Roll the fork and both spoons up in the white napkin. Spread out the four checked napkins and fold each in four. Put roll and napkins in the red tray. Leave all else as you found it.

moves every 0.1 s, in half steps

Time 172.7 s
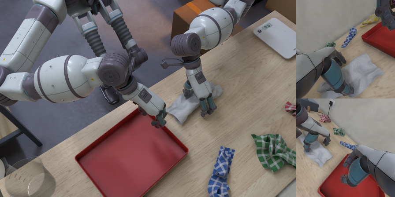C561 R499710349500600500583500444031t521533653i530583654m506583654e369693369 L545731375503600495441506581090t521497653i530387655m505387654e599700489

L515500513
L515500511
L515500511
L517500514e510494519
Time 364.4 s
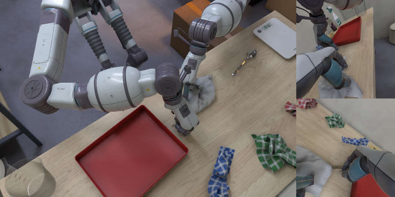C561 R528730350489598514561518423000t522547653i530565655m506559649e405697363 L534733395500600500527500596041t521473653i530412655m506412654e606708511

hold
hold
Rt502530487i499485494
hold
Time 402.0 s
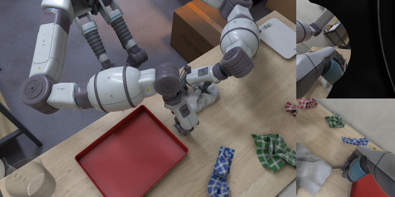C561 R528730350489598514561518423000t521547653i529565655m506559649e405697363 L544732392500600500600500491042t522473653i530411655m506411654e597707488

hold
hold
hold
hold
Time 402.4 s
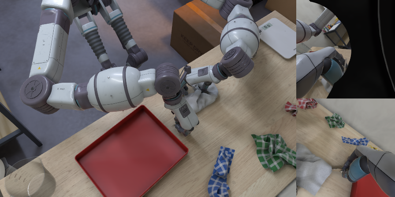C561 R528730350489598514561518423000t521547653i529565655m506559649e405697363 L544732392500600500600500491042t521473653i530411655m506411654e597707488

hold
hold
hold
hold
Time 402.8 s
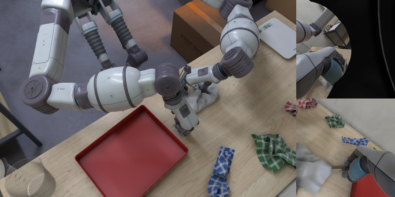C561 R528730350489598514561518423000t521547653i529565655m506559649e405697363 L544732392500600500600500491042t521473653i530411655m506411654e597707488

hold
hold
R502500498500498500500
R504500498500496500500
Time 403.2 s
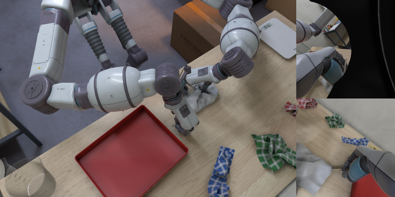C561 R528730350489598514561518423000t521547653i529565655m506559649e405697363 L544732392500600500600500491042t521473653i530411655m506411654e597707488

R506500497500494500500
R507500495500494500500
R509500495500494500500
R509500495500492500500
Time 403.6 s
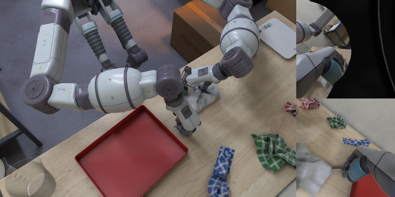C561 R530730349489598514565518426000t521547653i529565655m506559649e406697363 L544732392500600500600500491042t521473653i530411655m506411654e597707488

R509500493498492500500
R509500493498492500500
R511500493500492500500
R511500493500492500500
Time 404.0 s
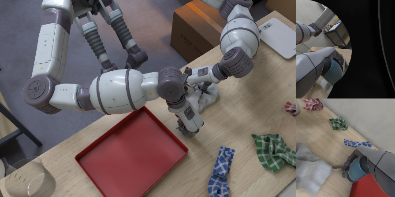C561 R532730347488598512569517429000t521547653i529565655m506559649e408697363 L544732392500600500600500491043t521473653i530410655m506411654e597707488

R511500493500492500500
R509500495500492500500m501488493
R509498495500492500500 Li500501499
R507498493500492500500
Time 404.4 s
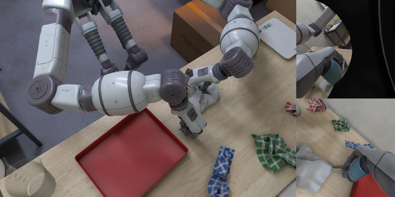C561 R534730346487598512572518433000t521547653i529565655m506558649e410697363 L544732392500600500600500492043t521473653i530410655m506411654e597707488

R509500493500494500500
R509502493500494500500 Li500501500
R509500495498492500500
R509500495498492500500
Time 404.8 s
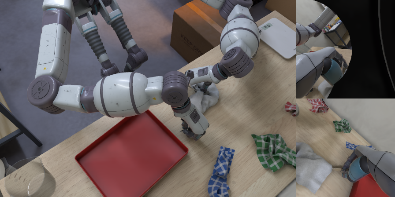C561 R535730345486598512575518436000t521547653i529566655m506558649e411697363 L544732392500600500600500491043t521473653i530410654m506411654e597707488

R508500497500492500500
R509500495500492500500
R509500495500492500500
R509500495500492500500
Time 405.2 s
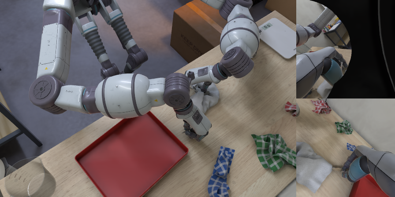C561 R537730344486598511578518440000t521547653i529566655m506558649e413697363 L544732392500600500600500491043t521473653i530411654m506411654e597707488

R509500495500492500500 Li500502501
R509500495500492498500
R511500495500492498500
R511500495500492500500
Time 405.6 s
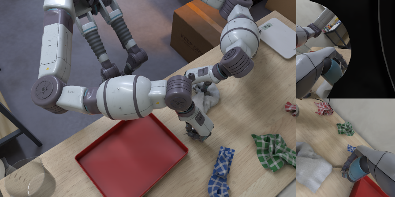C561 R539730343486598510581518444000t521547653i529566655m506558649e414698363 L544732392500600500600500491042t521473653i530411655m506411654e597707488

R510500497498492500500
R510500497498492500500 Li500500499
R510500497500490500500
R511500495500492500500 Li500499500
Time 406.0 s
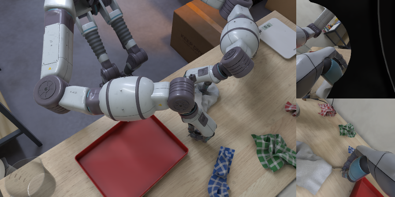C561 R541730342485598509584518449000t521547653i529566655m506558650e417697363 L544732392500600500600500491042t521473653i530412654m506410654e597707488

R511500495500492500500 Li500499500
R508500497500494500500e508490499 Li500499500
R506498497500494500500e506490499
R504498496
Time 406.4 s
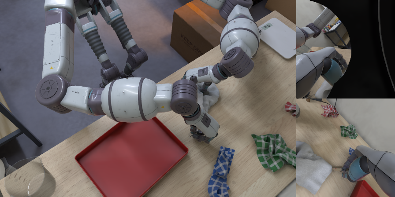C561 R543730341484598509587518453000t521547653i529566655m506558650e419696363 L544732392500600500600500491042t521474653i530411655m506410654e597707488

R504500498
hold
hold
hold
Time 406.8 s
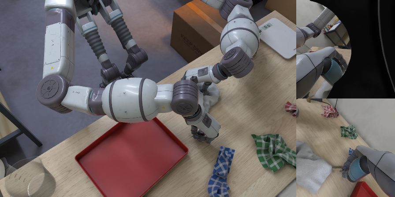C561 R544730341484598508587518454000t521547653i529566655m506558650e419696363 L544732392500600500600500491042t521474653i530411655m506410654e597707488

R500500500500498500500 Lm500501500
hold
hold
hold
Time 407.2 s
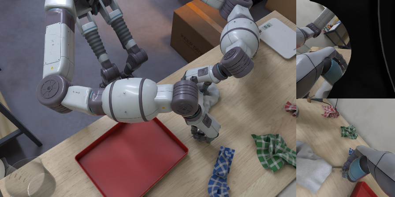C561 R544730341484598508587518454000t521547653i529566655m506558650e419696363 L544732392500600500600500491042t521474653i530411655m506411655e597707488

hold
hold
hold
hold
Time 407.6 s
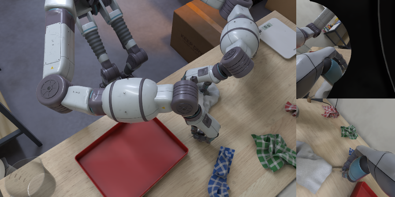C561 R544730341484598508587518454000t521547653i529566655m506558650e419696363 L544732392500600500600500491042t521474653i530411655m506411655e597707488

hold
hold
hold
hold
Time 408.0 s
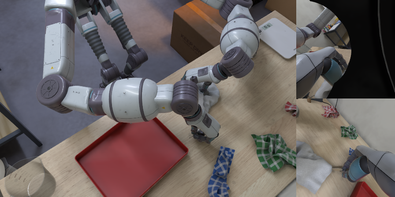C561 R544730341484598508587518454000t521547653i529566655m506558650e419696363 L544732392500600500600500491042t521474653i530411655m506411655e597707488

Lm501500500
hold
hold
hold
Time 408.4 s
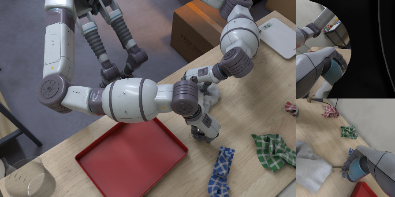C561 R544730341484598508587518454000t521547653i529566655m506558650e419696363 L544732392500600500600500491042t521474653i530411655m506411655e597707488

hold
Lm500501500
Lm499501500
hold
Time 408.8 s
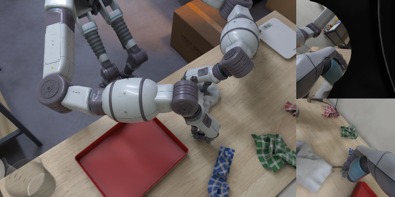C561 R544730341484598508587518454000t521547653i529566655m506558650e419696363 L544732392500600500600500491042t521474653i530411655m506411655e597707488

hold
hold
hold
hold
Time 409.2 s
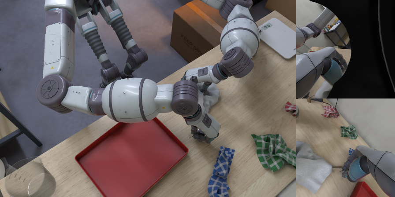C561 R544730341484598508587518454000t521547653i529566655m506558650e419696363 L544732392500600500600500491042t521474653i530411655m505411655e597707488

Lm500500499
hold
hold
hold
